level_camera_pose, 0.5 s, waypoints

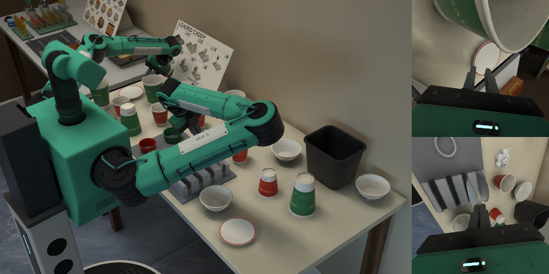R -69 995 1382, 37 92 14, 73 -38 56, 2. L -322 1122 2000, -63 78 -4, -77 -63 -6, 20. Camera 1191, -3 59 81, 100 5 0
R483749595537592514573462556002 L419781750437578496423437494020

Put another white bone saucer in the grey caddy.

R482756597537592514573462557000 L418787750
